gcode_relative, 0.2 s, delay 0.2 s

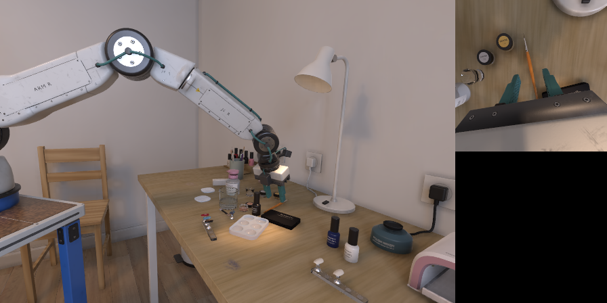R 665 -741 793, 33 -18 -93, -49 -87 0, 46. Camera -126 -770 1079, 95 25 -17, 26 -97 2

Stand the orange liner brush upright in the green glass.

G91 G1 X1.7 Y0.1 Z-8.2
